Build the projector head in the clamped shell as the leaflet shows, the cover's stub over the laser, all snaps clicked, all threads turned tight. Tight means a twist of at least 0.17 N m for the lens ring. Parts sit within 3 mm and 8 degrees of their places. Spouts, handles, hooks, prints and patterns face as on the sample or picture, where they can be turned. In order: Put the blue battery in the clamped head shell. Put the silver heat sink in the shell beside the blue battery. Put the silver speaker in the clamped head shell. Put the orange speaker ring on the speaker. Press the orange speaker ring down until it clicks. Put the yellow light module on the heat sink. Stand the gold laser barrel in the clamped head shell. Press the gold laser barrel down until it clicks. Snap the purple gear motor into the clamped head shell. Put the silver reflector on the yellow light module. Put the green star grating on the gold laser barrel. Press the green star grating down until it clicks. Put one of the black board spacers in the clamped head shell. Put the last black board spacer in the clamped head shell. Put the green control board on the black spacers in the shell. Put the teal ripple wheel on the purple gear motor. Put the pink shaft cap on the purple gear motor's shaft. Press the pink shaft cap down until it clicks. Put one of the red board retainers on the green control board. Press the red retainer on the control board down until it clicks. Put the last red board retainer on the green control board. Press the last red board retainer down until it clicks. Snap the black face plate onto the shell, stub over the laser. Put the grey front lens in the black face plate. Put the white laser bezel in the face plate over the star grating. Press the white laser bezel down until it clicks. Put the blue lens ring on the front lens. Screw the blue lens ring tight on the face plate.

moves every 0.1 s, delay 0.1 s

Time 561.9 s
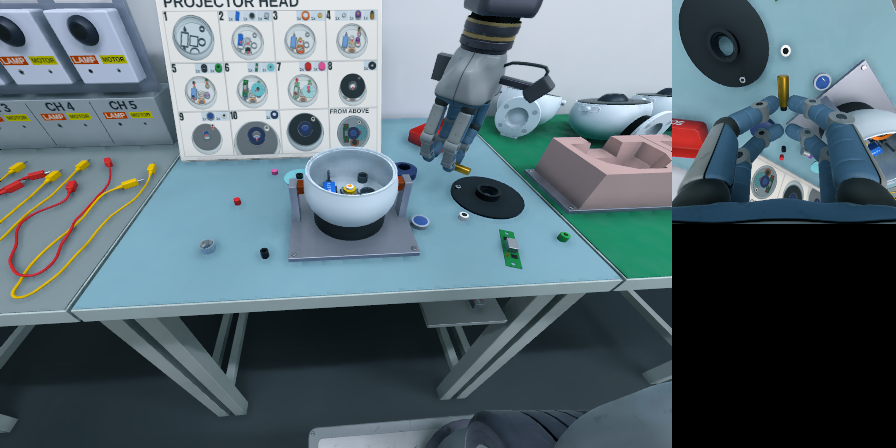C543 R546551353496600504429500429007t519488647i518512646m482509645r482492646e549466258 E496543

R491478493498540499500
R482486492498540499500
R476492491498540499500
R472498491498538500500
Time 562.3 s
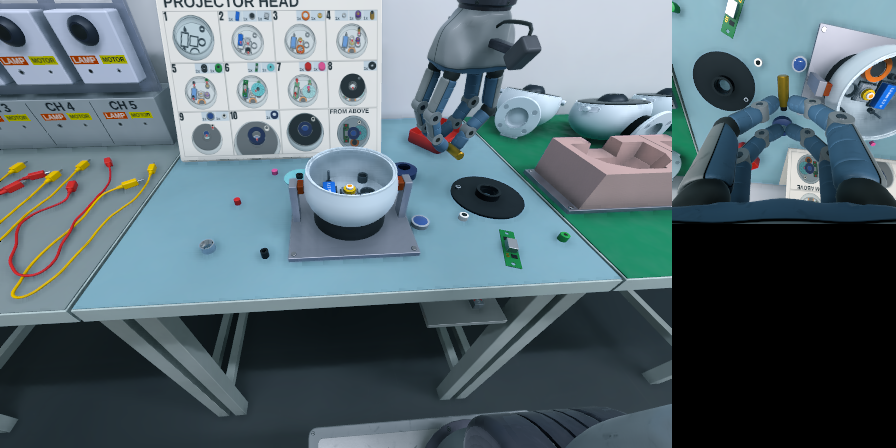C543 R542542350500600502402500481007t519488647i518512646m482509645r482492646e549466254 E496543

R472501491498536500500
R478503493498531501500
R485503494499525501500
R487503495499515501500
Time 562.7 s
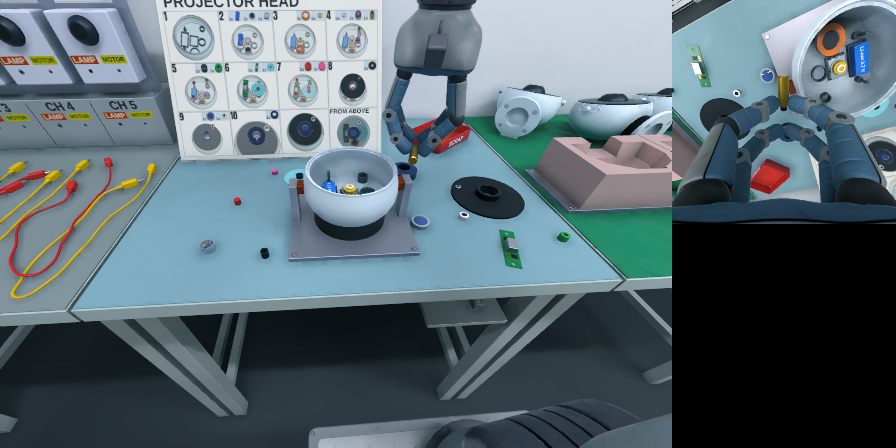C543 R530543346501600500406501535007t519488647i518512646m482509645r482492646e550465253 E496543

R488505496499507501500
R491509498
R495512499
R498509500
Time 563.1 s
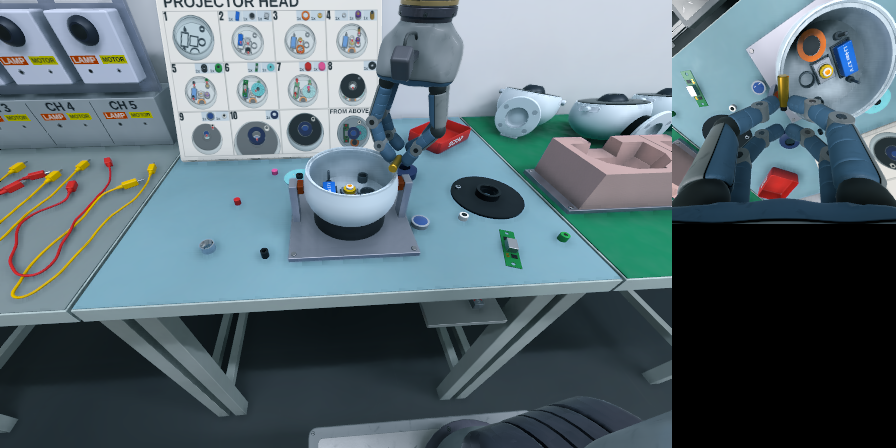C543 R526546344500600499409501541007t519488647i518512646m482509645r482492646e549465254 E496543

R500504500500500500500
hold
hold
R500502500
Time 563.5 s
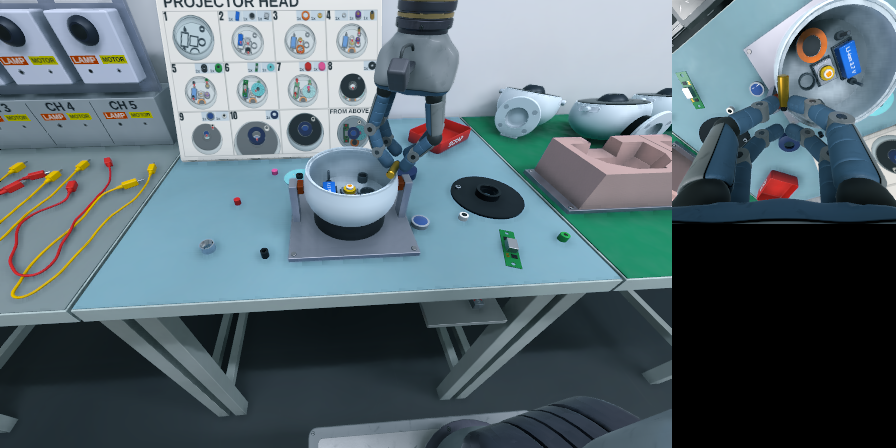C543 R526547344500600499409501541007t519488647i518512646m482509645r482492646e549465254 E496543

R500504500i500497499m500501500
R500504500
R500504500i500497500r500499500
Rt500502499m500501500
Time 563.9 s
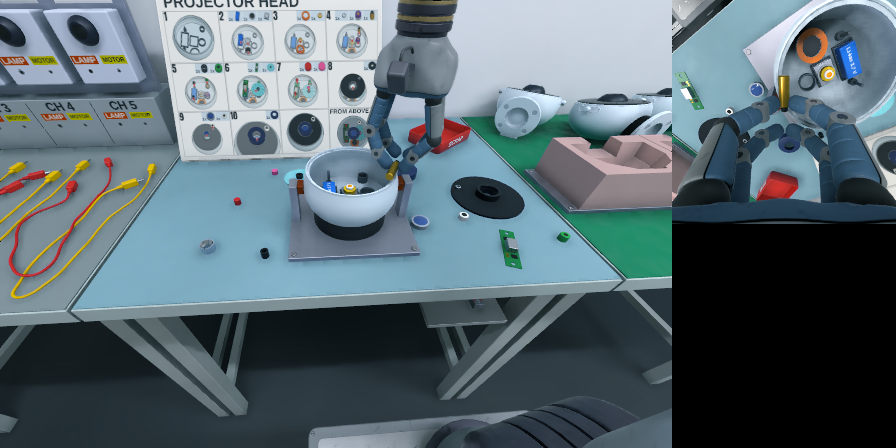C543 R526548344500600499409501541007t519489647i518513647m482510645r482492646e549466254 E496543

hold
hold
hold
hold
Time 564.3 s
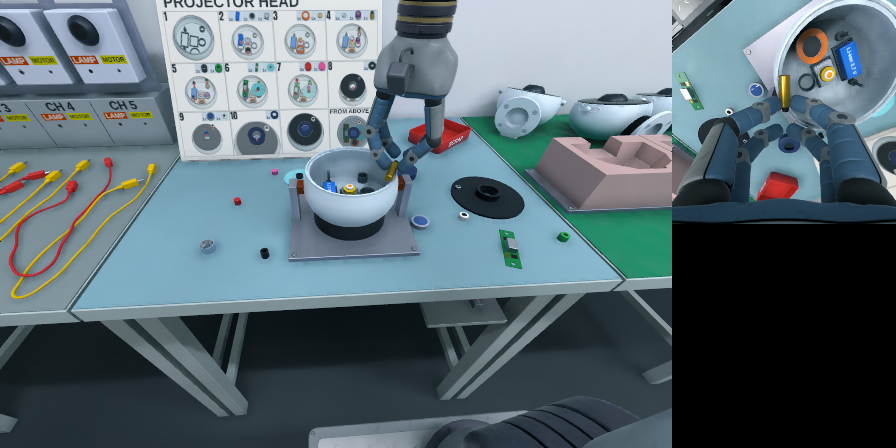C543 R526548344500600499409500541008t519490646i518514647m482510645r482491646e549466254 E496543

Rt500500501
hold
hold
Ri500495498
hold
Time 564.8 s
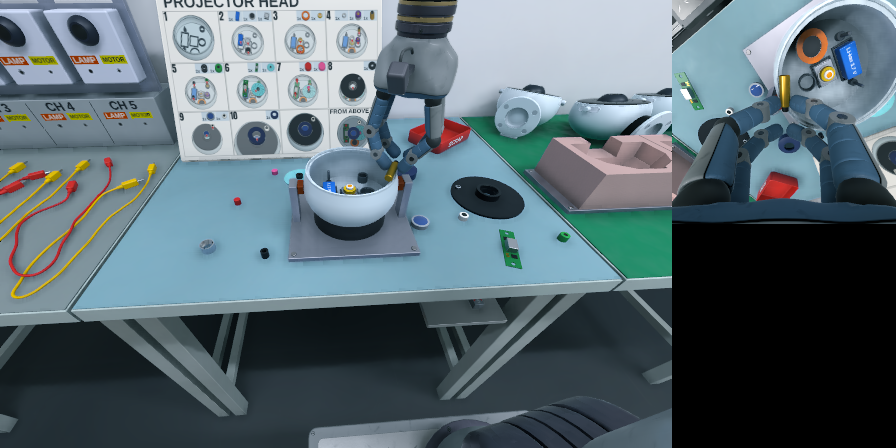C543 R526548344500600499409500541008t519490646i518514647m482510645r482491646e549466254 E496543

Rm500501501
hold
hold
hold
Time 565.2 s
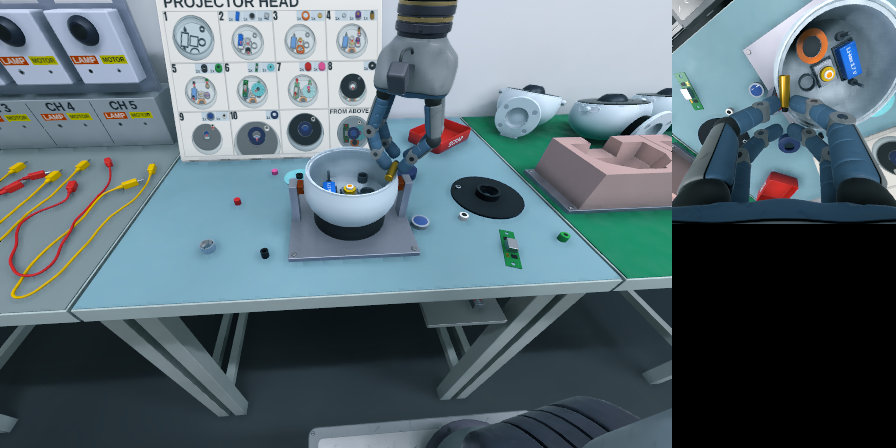C543 R526548344500600499409501541008t519490647i518513647m482511646r482491646e549466254 E496543

R501504500
hold
hold
hold
hold
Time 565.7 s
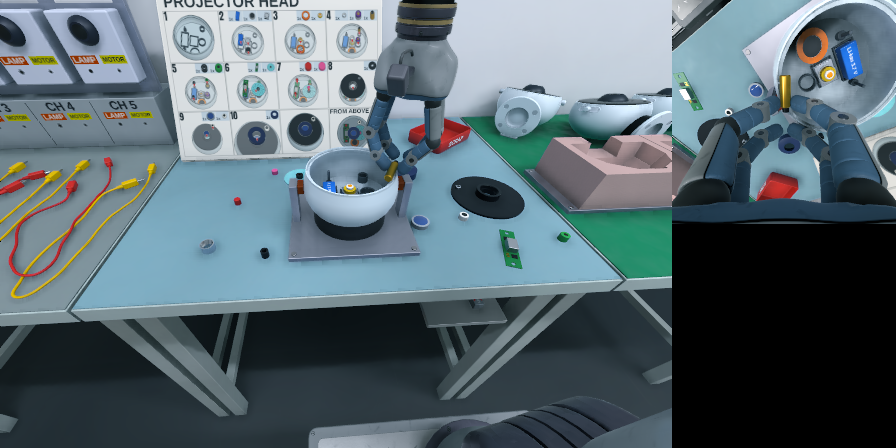C543 R526549344500600499409500541008t519490647i518514647m482511646r482491646e549465254 E496543

R500496500t500501499i500493498m500498499r500501500
R501490500
R501485503i500493498m500498499
R501484506502500499500
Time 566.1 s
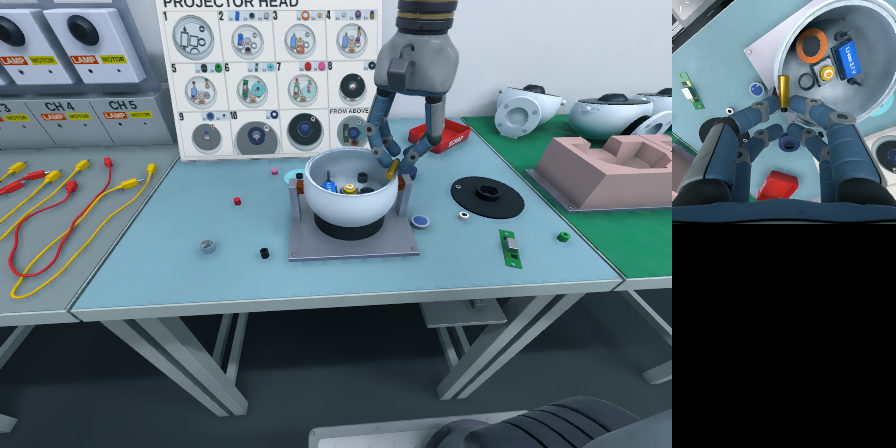C543 R526547344500600499409501541008t519488647i518513647m482510646r482491646e549466254 E496543

R500488507507500497500
R500492506513500494500
R500495510519500491500
R501496514524500489500
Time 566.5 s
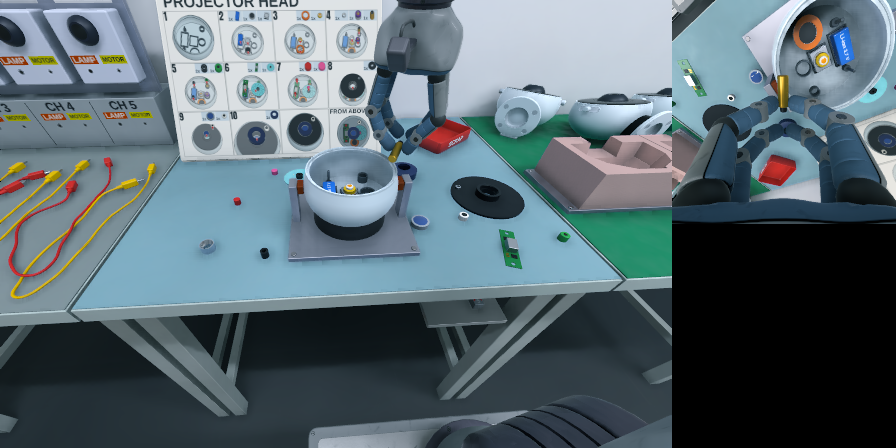C543 R527541347505599509409501541008t519488647i518512647m482509645r482492646e550466251 E496543

R501497516527500488500
R500498517528500488500
R498499514525500489500
R495500511521500490500
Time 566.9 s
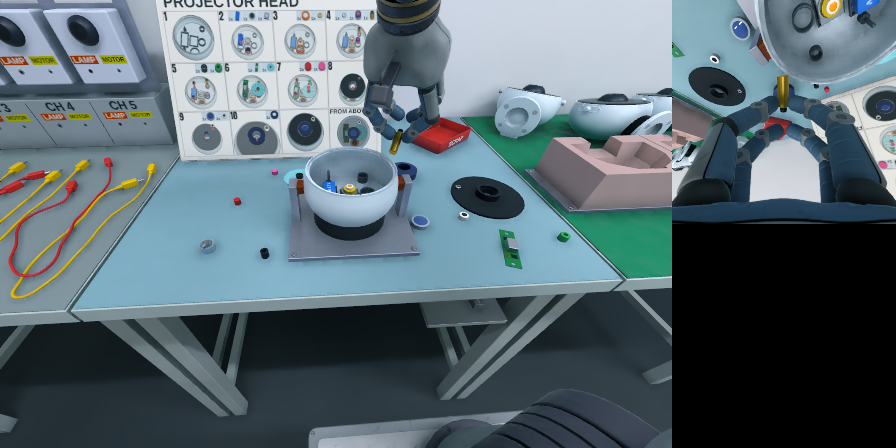C543 R527540355521587545409501541008t519488647i518512647m482509645r482492646e555466242 E496543

R491501512519500491500
R487503513518500492500
R485505511518500493500
R485506509517500493500
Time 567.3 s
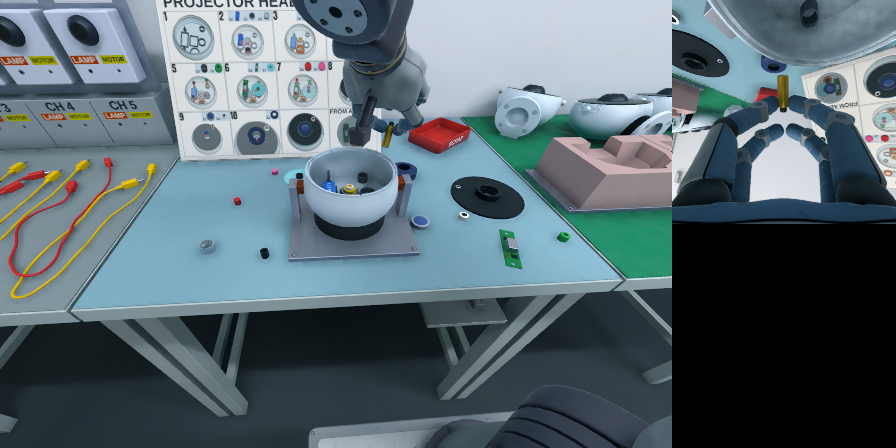C543 R523540362532563570409501541008t519488647i518512647m482509645r482492646e555466247 E496543

R488506506511499495500
R491506502505499498500
R495506497
R497506494499500500500
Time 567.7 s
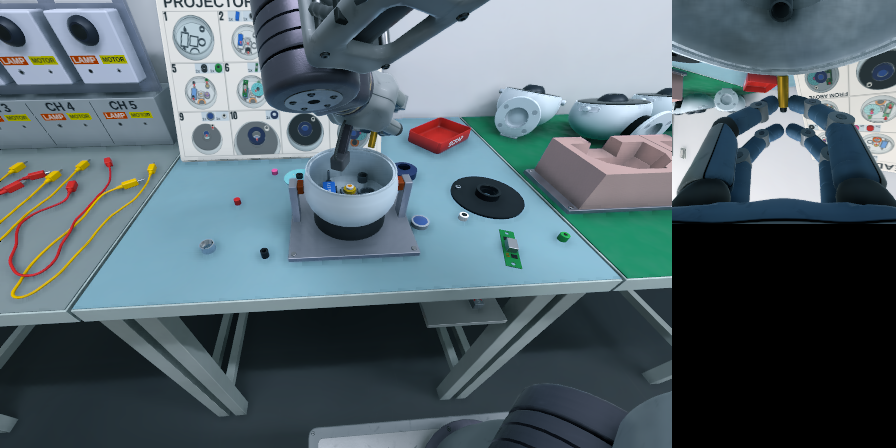C543 R518542364535551579408501540008t519488647i518512647m482509645r482492646e552466251 E496543

R497502493497500501500
R497498494494501503500
R498497496489501505500
R499497497486500506500
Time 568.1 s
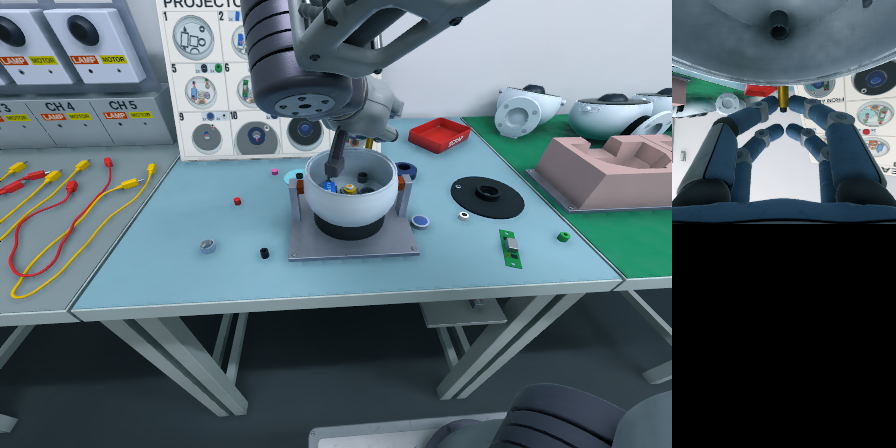C543 R517543361534555576409501541008t519488647i518512647m482509645r482492646e553466250 E496543

R498498496487499506500
R498498496490500505500
R498499497494500503500
hold
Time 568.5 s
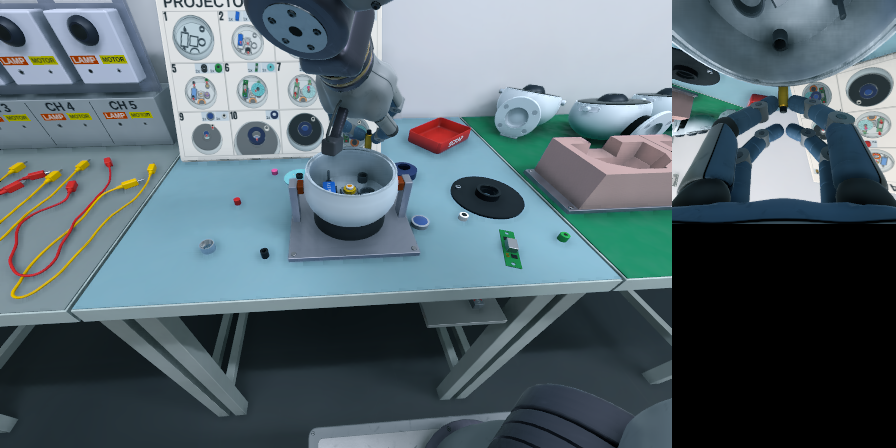C543 R516542359529570565409501540008t519488647i518512647m482509645r482492646e554466248 E496543

R500495499499500500500
R500491499
R498489495
R496491490500501500500
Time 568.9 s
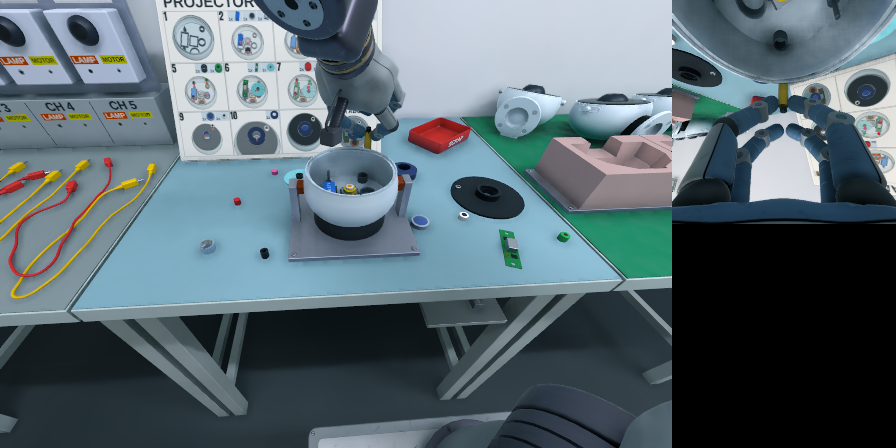C543 R516540358529572563409501540008t519488647i518512647m482509645r482492646e555466247 E496543

R495498486
R495506486500501500500
R498515492500501500500
R500522499
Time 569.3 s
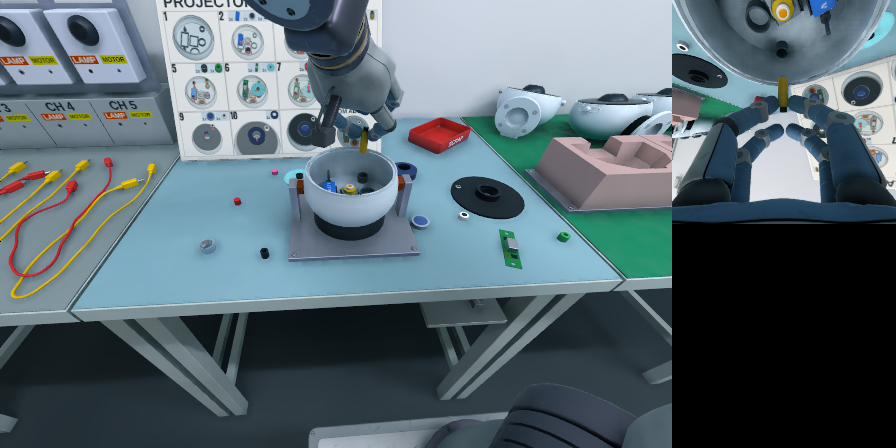C543 R514539353529572563409501542008t519488647i518512647m482509645r482492646e557466246 E496543

R502523503
R502519505
R502511504
R501504501
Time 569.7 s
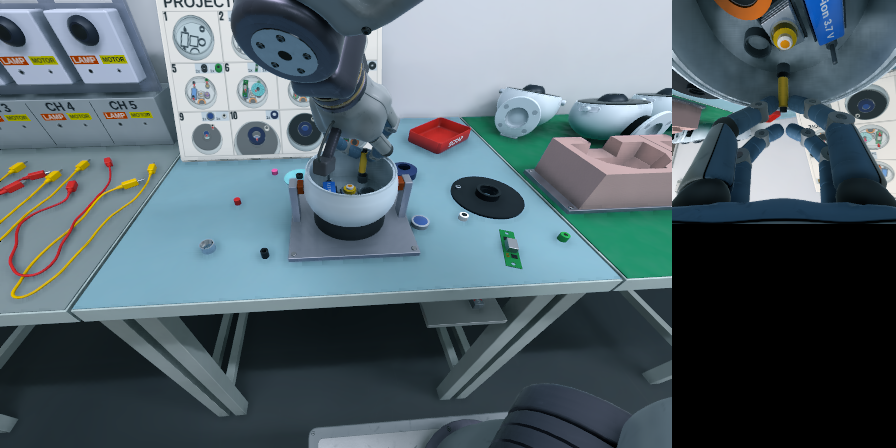C543 R514548354530572563409501542008t519488647i518512647m482509645r482492646e554466249 E496543

R500501500
hold
hold
hold
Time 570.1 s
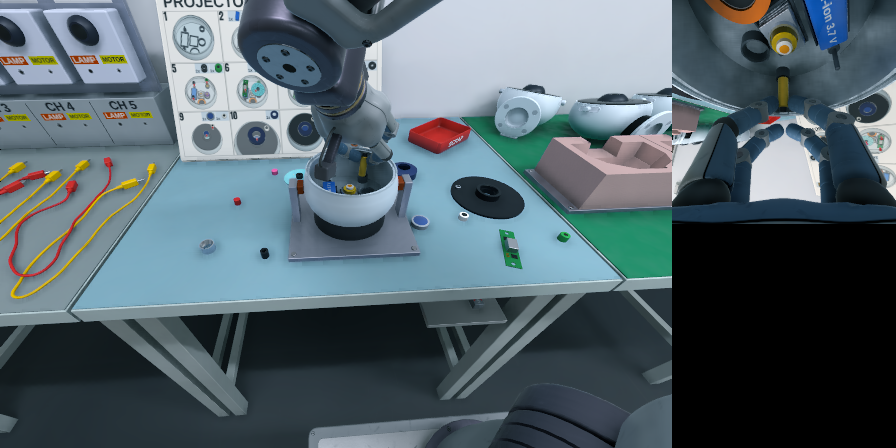C543 R515550354530572563409501542008t519488647i518512647m482509645r482492646e554466249 E496543

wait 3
R500499499503500498500
R499499498507500497500
R498500497510500495500
R499500497511500494500
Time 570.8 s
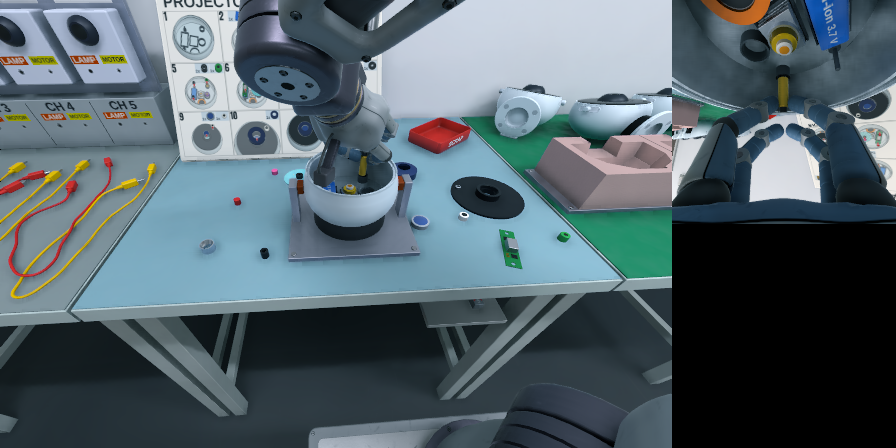C543 R514549354533565569409501542008t519488647i518512647m482509645r482492646e554466250 E496543

R499499498508500496500
R499499499504500498500
hold
hold
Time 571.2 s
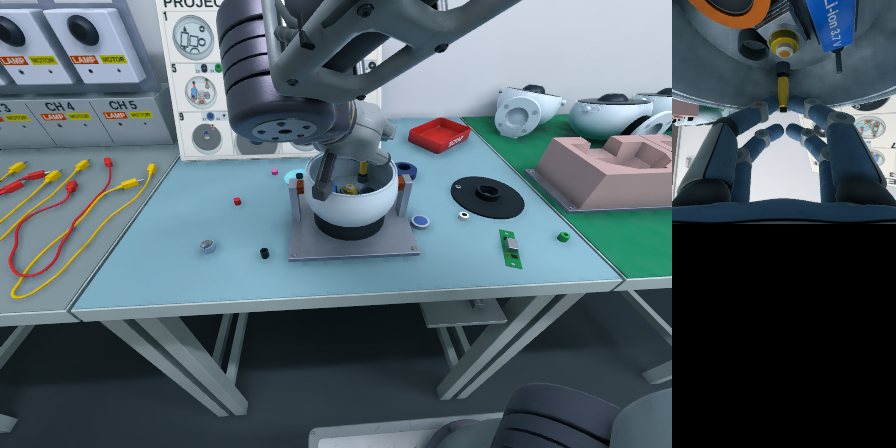C543 R514549353535558574409502542008t519488647i518512647m482509645r482492646e553466250 E496543

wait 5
R500501500t500505498i500492497m500497499r500503499
R500503501
R500504501t500506498i500491497m500497499r500503499
R500504500
R500504500498500500500r500502499
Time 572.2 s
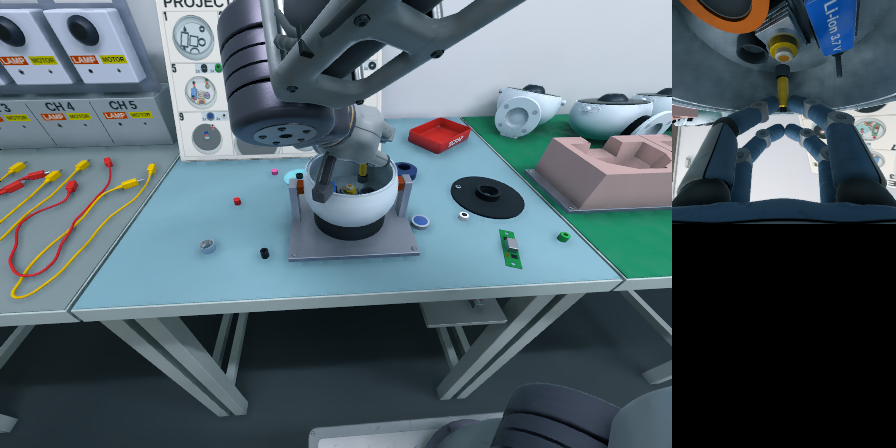C543 R514550354535558573409502542008t519488647i518511647m482508645r482493645e553466251 E496543

R500504501496500501500
R501504501495500503500
R501504501495500503500
R500503501496500502500
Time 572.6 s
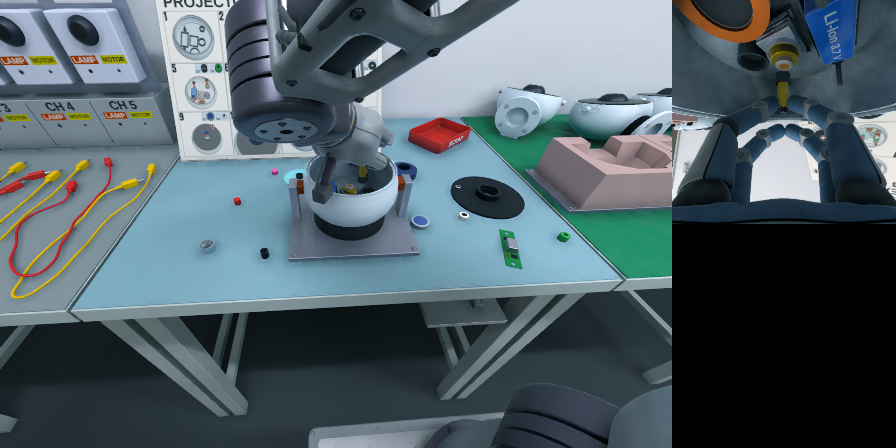C543 R514552354534562571409502542008t519488647i518511647m482508645r482494645e552466251 E496543

hold
hold
Rt500504498i500494497
R501501500t500501500i500498500m500499500r500501500
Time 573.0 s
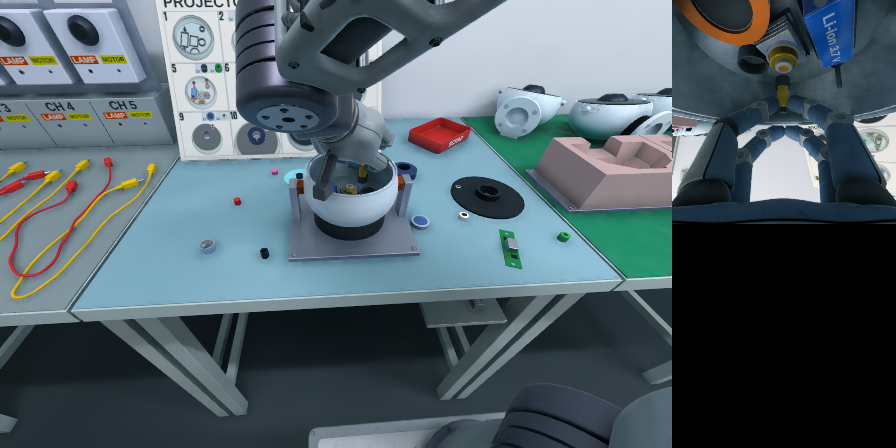C543 R514553354533565568409502542007t518488647i518511647m482508645r482494645e552466251 E496543

Rt500499500i500501500m500501500r500499500
hold
Rt500499500i500501500m500501500r500499500
Rt500499500i500501500m500502500r500498500
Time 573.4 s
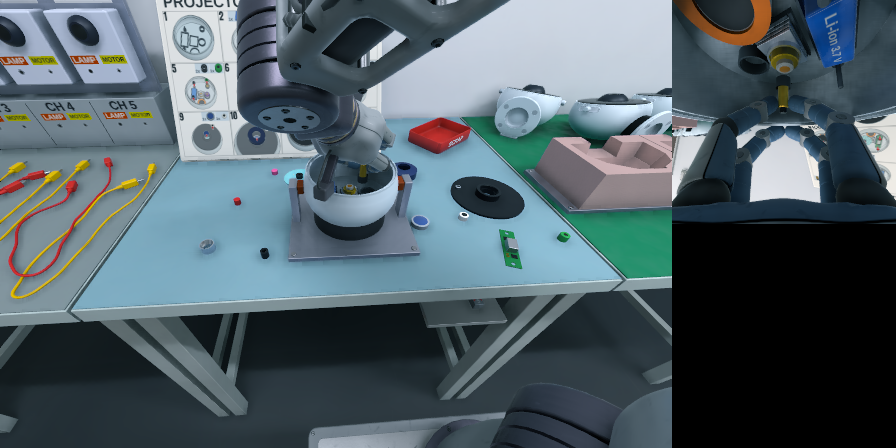C543 R514553354533565568409502542010t518486647i518513647m482508645r482493645e552466251 E496543

Rt500498500i500502500m500502500r500497500
R500499500m500502500
R499496500m500502501r500497501
R499493499m500503501r500496501
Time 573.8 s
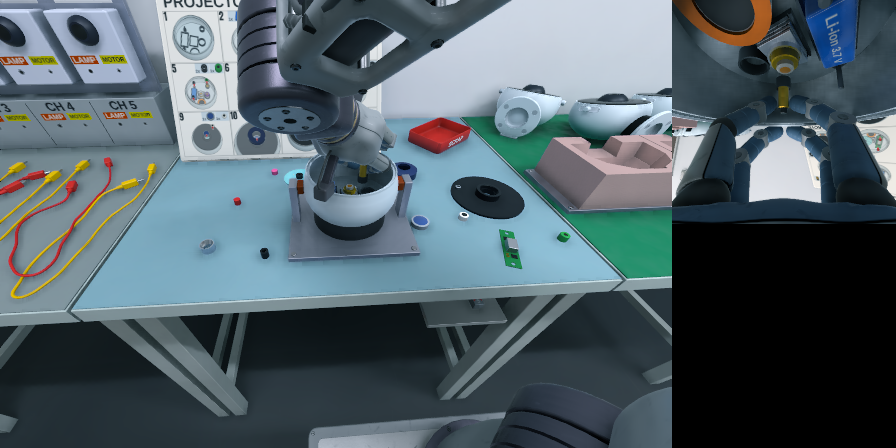C543 R514552354533565568409502542014t518485647i518514647m482510645r482490645e552466251 E496543

R499489498t500501499m500503501
R499487497m500503501r500497501
R499490498
hold
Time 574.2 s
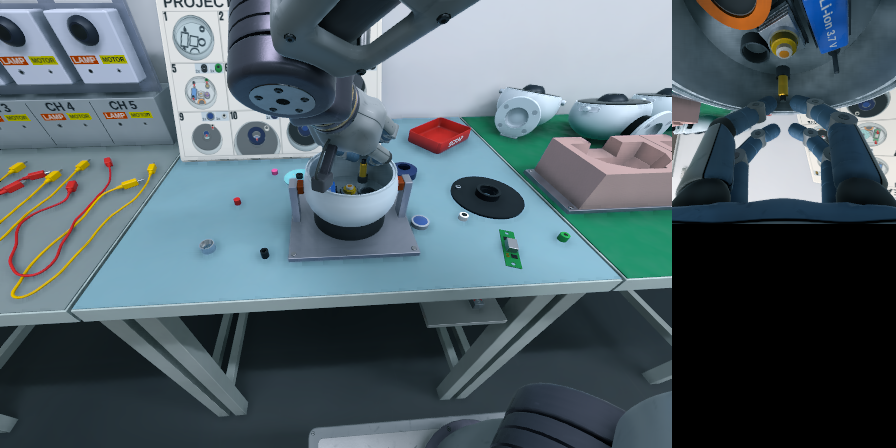C543 R514548353533565568409502542013t518485646i518515647m482513646r482487646e554466249 E496543

Rr500499500
R500500499
hold
R500500500
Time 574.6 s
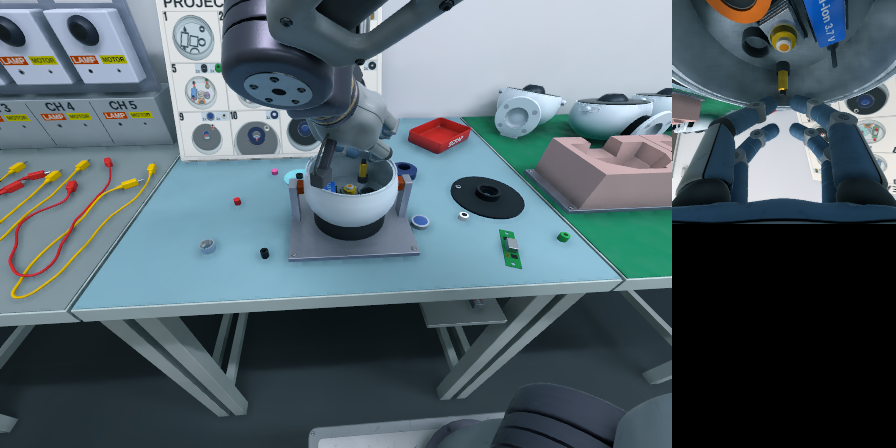C543 R514547353533565568409502542013t518486646i518515647m482514647r482486646e554466249 E496543

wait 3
Rt500503500i500495499m500496500r500503500
Rt500504500i500494499m500495500r500505500
Rt500504500i500494500m500495500
Rt500504500i500495500m500495500r500505500
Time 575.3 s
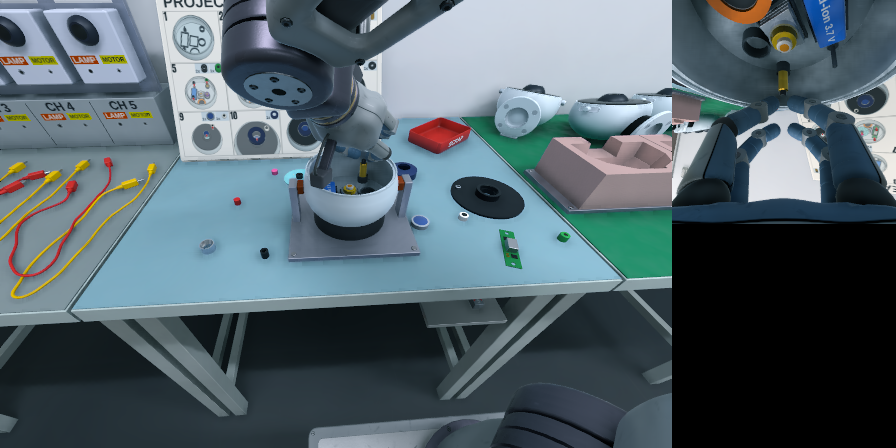C543 R514547353533565568409502542005t518489646i518510646m482510647r482489647e554466249 E496543

Rt500504500i500495500m500495500r500505500
Rt500504500i500495500m500495500r500505500
R501500501t500504500r500504500
R502501503t500504498i500493497m500493497r500507497
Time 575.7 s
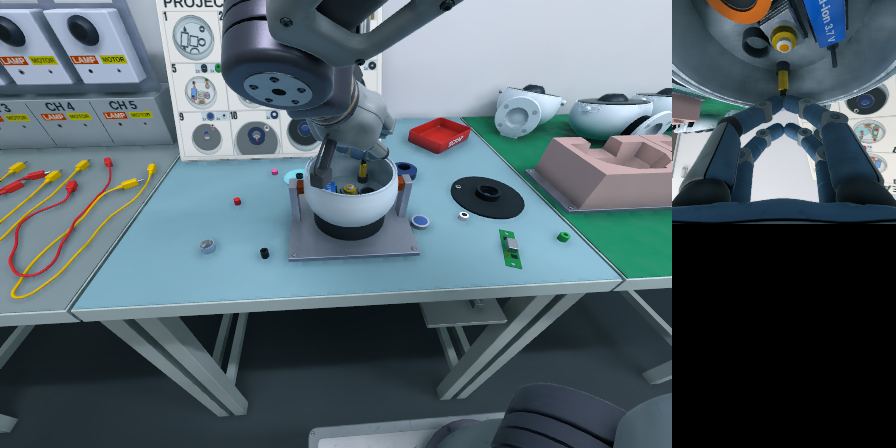C543 R514547353533565568409502542000t518492647i518506647m482507647r482493647e554466249 E496543

R502502504t500514493i500480489m500479489r500520489
R501504503t500507497i500489495m500489495r500510495
R500505501t500503499i500494498m500493498r500506498
R500505500i500495498m500494498r500505498
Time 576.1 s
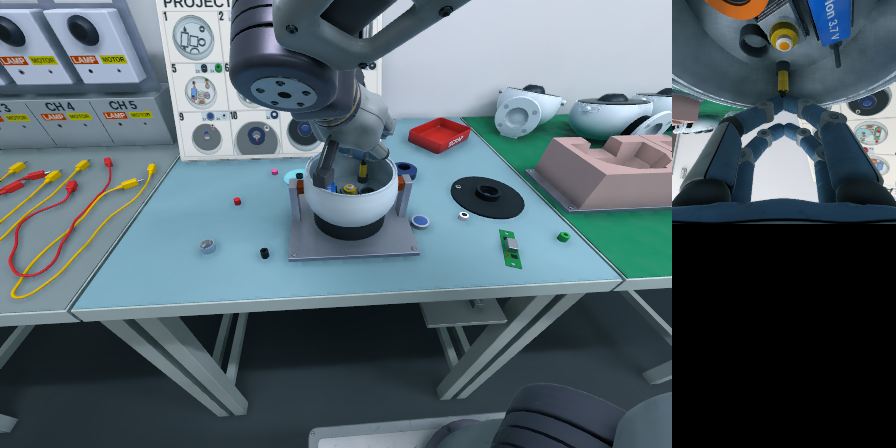C543 R514548354533565568409502542000t518494646i518505646m482505647r482494646e554466250 E496543

R500507500t500511495i500484492m500483491r500517492
R501508500t500523486i500467478m500466477r500533478
R501510500t500532477i500457464m500456462r500544463
R501511500m500456463
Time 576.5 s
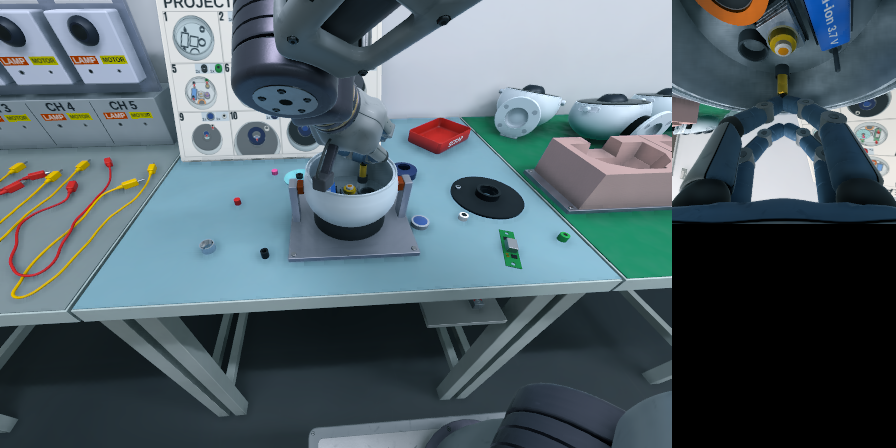C543 R514549354533565569409501542000t518494646i518504646m482504646r482495646e553466250 E496543

R501513499t501531479r500543465
R501516499i500458466m500457464
R501518500
R501500500499500500500t502528482i500460470m500459468r500540469
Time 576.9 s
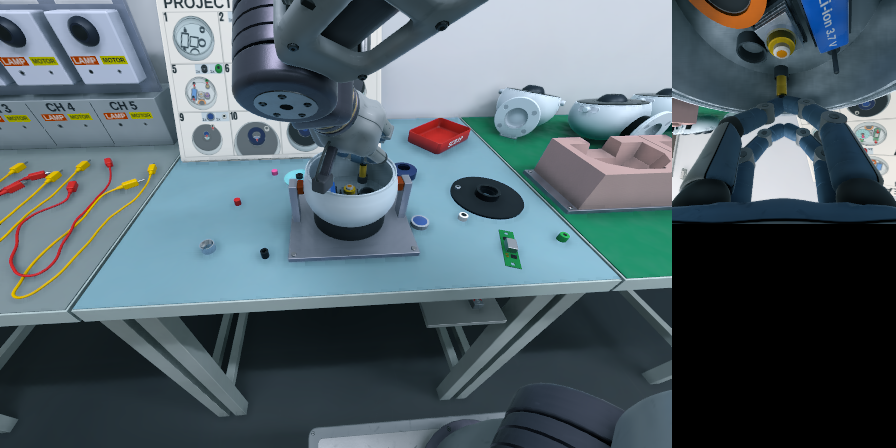C543 R514550354532565569409501542000t516495645i518504645m482504646r482495646e553466250 E496543

Rt502525485i500464475m500464473r500536474
Rt502522488i500467479m500467478r500533479
Rt501522486i500466477m500466476r500534477
Rt501523486i500465476m500465475r500535476
Rt501524485i500464475m500464474r500536475
R501502501499500499500t501522487i500466477m500466476r500534477
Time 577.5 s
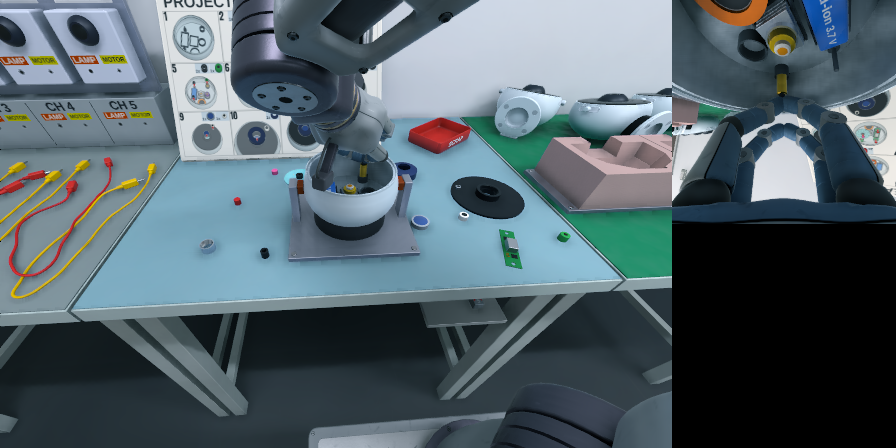C543 R514549354532565569409501542000t518495645i518504646m482504646r482495646e554466250 E496543

R500499503497498500500t501505495i500486491m500485490r500515490
R499496506494495502500t501477502i500519501m500519501r500481501
R496493512489490504500t500462501i500539501m500539500r500462500
R494493517485486505500i500540502m500539501r500462501
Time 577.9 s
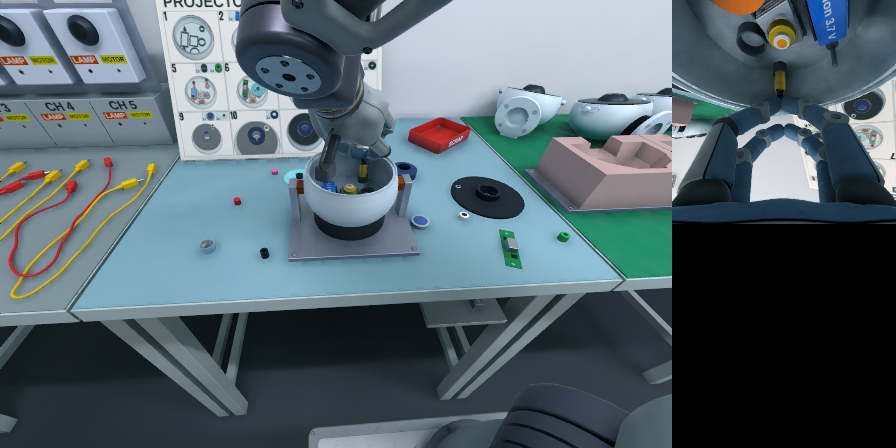C543 R513548356525573563406502535011t520483645i518510643m482517647r482482647e554466249 E496543

R493497523483482505500t499467501i500540503
R493503529482480504500t499469500i500543503
R493512534481478503500t496470500i500547503r500496500
R493522539480475501500t493471500i500552502
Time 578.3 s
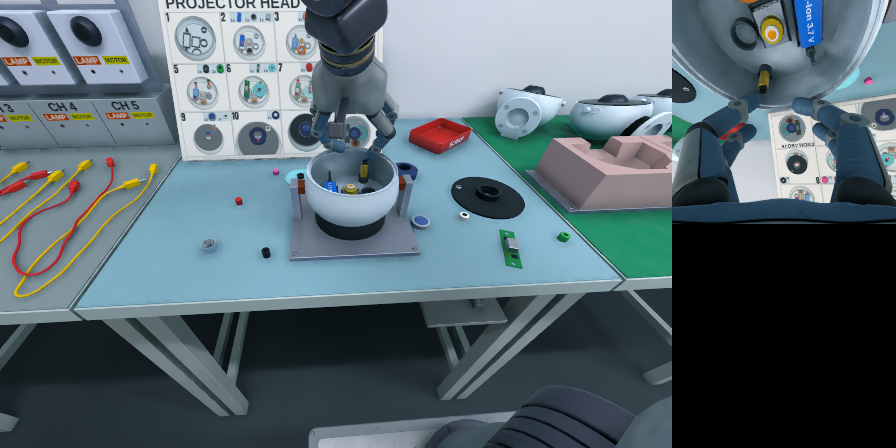C543 R506551354508590543401501516034t525466644i518516640m482544647r482456646e548468247 E496543

R502501500505504499500t491479502i500550505m500493500r500507500 B500500500
R507497496517511498500t489478503i500557507
Rt491477501i500558506
Rt493478501i500550500
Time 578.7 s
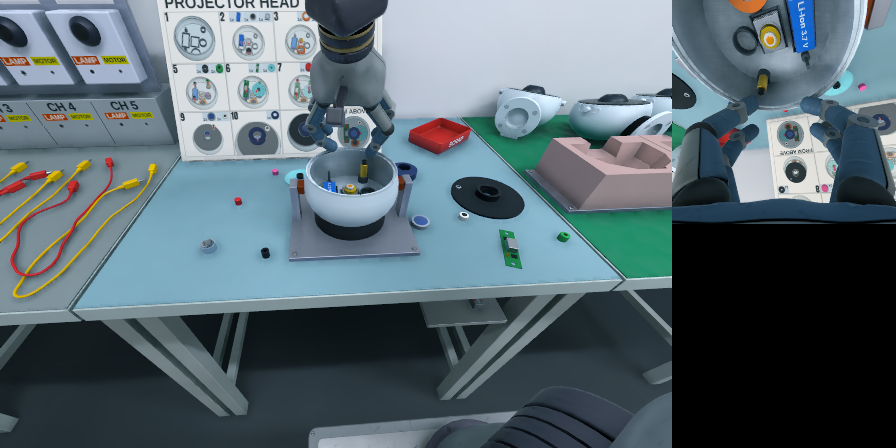C543 R506549353508591542402500518055t517461646i518531643m482538647r482462646e548468247 E496543

hold
R500509505t496486500i500541498
Rt503510500
R499508503t504517500i500537498
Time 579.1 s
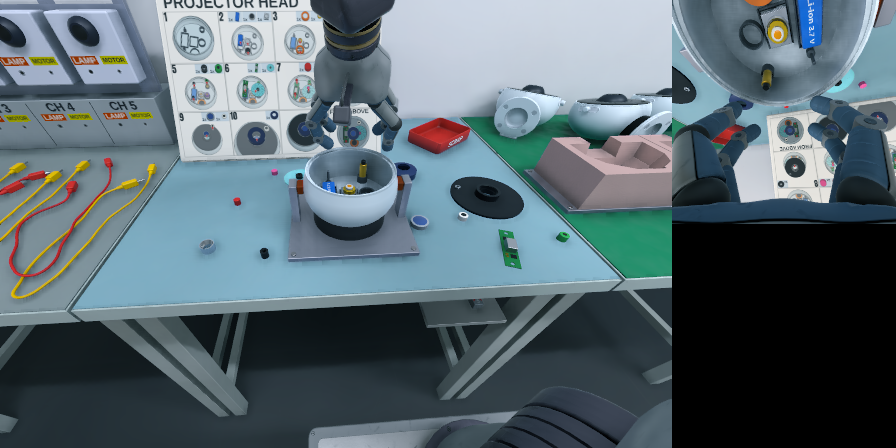C543 R509546358506590542401500514073t513447646i518536644m482537647r482463646e551466251 E496543

R499507503t504516500i500536499
R499506502t503508500i500535499
Ri500534500
R498505502t501502500i500532500
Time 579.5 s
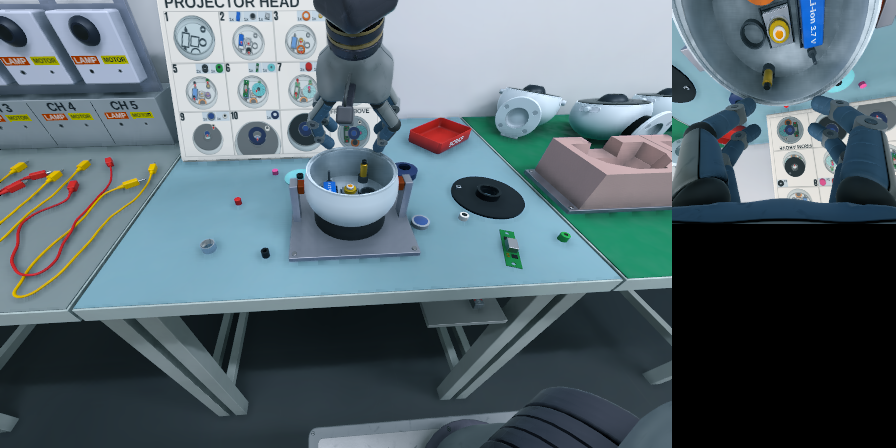C543 R510547358506590543401500514076t517461647i518553646m482537647r482463646e551466251 E496543

R499502501500501499500t501497500i500490501m500505500r500495500
R498500504499499500500t501495500i500479502m500507500r500493500
R497501508497496501500t501494500i500479502
R496505513495494501500t501495500i500488501
